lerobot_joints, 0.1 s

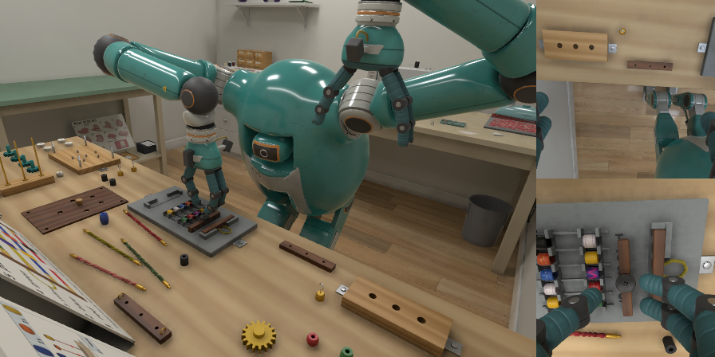R joints 132 42 -87 110 105 -79 3, 407 22 70, 0 0 -100, -2 100 0, 32, tips 0 -29 146, 12 20 147, -12 20 147. L joints 164 103 -91 118 -52 115 -35, 340 322 294, 0 0 -100, 0 -100 0, 126, tips 0 75 145, 12 -74 147, -12 -74 147. Torso joints 355. Base. Camera 851 517 434, -73 -54 -42, -60 80 4
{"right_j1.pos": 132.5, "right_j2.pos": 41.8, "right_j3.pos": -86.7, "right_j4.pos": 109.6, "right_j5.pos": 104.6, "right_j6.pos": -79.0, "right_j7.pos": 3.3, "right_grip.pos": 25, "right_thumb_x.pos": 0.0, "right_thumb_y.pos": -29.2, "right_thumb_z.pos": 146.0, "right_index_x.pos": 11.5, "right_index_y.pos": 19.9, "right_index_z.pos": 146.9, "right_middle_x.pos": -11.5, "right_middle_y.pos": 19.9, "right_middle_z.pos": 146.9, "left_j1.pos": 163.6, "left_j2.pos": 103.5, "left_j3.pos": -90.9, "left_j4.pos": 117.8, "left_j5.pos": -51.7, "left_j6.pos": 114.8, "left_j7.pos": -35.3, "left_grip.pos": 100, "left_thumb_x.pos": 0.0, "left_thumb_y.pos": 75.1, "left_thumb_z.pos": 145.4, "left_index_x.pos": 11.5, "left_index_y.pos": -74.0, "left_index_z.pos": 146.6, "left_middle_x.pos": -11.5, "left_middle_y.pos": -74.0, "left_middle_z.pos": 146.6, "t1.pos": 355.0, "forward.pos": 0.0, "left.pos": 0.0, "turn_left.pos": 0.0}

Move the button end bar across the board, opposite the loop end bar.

{"right_j1.pos": 132.5, "right_j2.pos": 41.9, "right_j3.pos": -86.7, "right_j4.pos": 109.7, "right_j5.pos": 104.6, "right_j6.pos": -79.0, "right_j7.pos": 3.3, "right_grip.pos": 19, "right_thumb_x.pos": 0.0, "right_thumb_y.pos": -22.1, "right_thumb_z.pos": 144.0, "right_index_x.pos": 11.5, "right_index_y.pos": 14.4, "right_index_z.pos": 144.9, "right_middle_x.pos": -11.5, "right_middle_y.pos": 14.4, "right_middle_z.pos": 144.9, "left_j1.pos": 163.6, "left_j2.pos": 103.4, "left_j3.pos": -90.9, "left_j4.pos": 117.8, "left_j5.pos": -51.7, "left_j6.pos": 114.8, "left_j7.pos": -35.3, "left_grip.pos": 100, "left_thumb_x.pos": 0.0, "left_thumb_y.pos": 75.1, "left_thumb_z.pos": 145.4, "left_index_x.pos": 11.5, "left_index_y.pos": -74.0, "left_index_z.pos": 146.6, "left_middle_x.pos": -11.5, "left_middle_y.pos": -74.0, "left_middle_z.pos": 146.5, "t1.pos": 355.0, "forward.pos": 0.1, "left.pos": 0.0, "turn_left.pos": 0.0}
